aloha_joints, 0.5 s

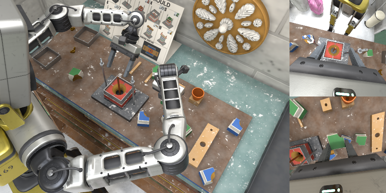R joints 102 34 -103 89 -86 76 38, 523 -139 1004, 16 5 -99, 29 -96 0, 44. L joints 96 18 -94 63 -48 108 -112, 429 69 1063, -61 -17 -77, -28 96 1, 74. Torso joints 436. Base. Camera 96 -516 1893, 34 42 -84, 78 -62 0
[1.677, 0.312, -1.641, 1.100, -0.841, 1.893, -1.958, 0.67, 1.776, 0.586, -1.798, 1.558, -1.503, 1.323, 0.668, 0.40, 0.436, 0.000, 0.000, 0.000]

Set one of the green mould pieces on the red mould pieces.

[1.929, 0.537, -1.816, 1.295, -0.850, 1.843, -1.995, 0.53, 1.901, 0.533, -1.773, 2.020, -1.481, 1.358, 1.174, 0.30, 0.435, 0.000, 0.000, 0.000]
